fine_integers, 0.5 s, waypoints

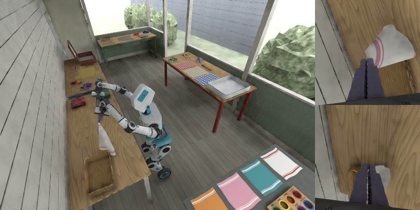R 569 -230 442, 32 30 -90, -94 -1 -34, 4. L 550 51 477, 45 -17 -88, -88 11 -47, 2. Base. Camera 295 1222 1506, -21 -74 -64, -95 32 -5
56870,-23016,44181,-19667,18387,-376,399,55012,5102,47738,-18511,21469,-6322,192,0,0,0

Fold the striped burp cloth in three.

55582,-23104,40881,-18993,18148,2266,1000,53346,4604,48825,-15965,23205,-7632,469,-2,-1,0
